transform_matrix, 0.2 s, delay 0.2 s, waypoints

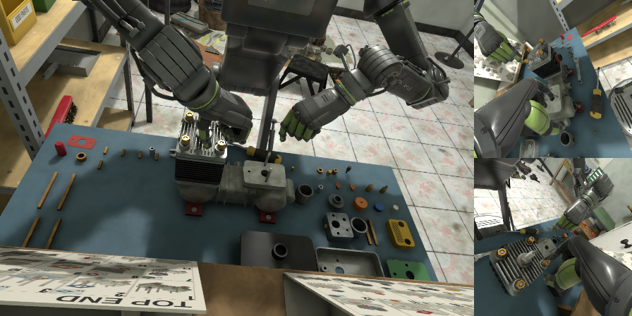R 476 -115 240, 0 1 -100, -45 89 0, 20, tips 15 22 124, 15 72 126, 6 43 74, -10 40 66, -22 39 60. L 371 73 182, 0 0 -100, -31 95 0, 39, tips 15 -10 124, 15 -84 125, 7 -43 74, -10 -40 66, -21 -39 60. Base. Camera 892 -154 662, -66 13 -74, -1 98 18
right matrix: -0.891 -0.454 0.004 0.476 -0.454 0.891 0.006 -0.115 -0.006 0.003 -1.000 0.240; gripper: 0.020; thumb: 0.015 0.022 0.124; index: 0.015 0.072 0.126; middle: 0.006 0.043 0.074; ring: -0.010 0.040 0.066; little: -0.022 0.039 0.060
left matrix: -0.950 -0.312 -0.005 0.371 -0.312 0.950 0.000 0.073 0.004 0.002 -1.000 0.182; gripper: 0.039; thumb: 0.015 -0.010 0.124; index: 0.015 -0.084 0.125; middle: 0.007 -0.043 0.074; ring: -0.010 -0.040 0.066; little: -0.021 -0.039 0.060
base: 0.000 0.000 0.000

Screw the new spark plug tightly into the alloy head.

right matrix: -0.893 -0.450 0.004 0.475 -0.450 0.893 0.004 -0.116 -0.006 0.002 -1.000 0.225; index: 0.015 0.071 0.125; ring: -0.010 0.041 0.066; little: -0.021 0.039 0.059
left matrix: -0.950 -0.312 0.003 0.370 -0.312 0.950 -0.002 0.073 -0.002 -0.003 -1.000 0.182; thumb: 0.015 -0.009 0.125; ring: -0.010 -0.040 0.065; little: -0.021 -0.039 0.059
base: 0.000 0.000 -0.001
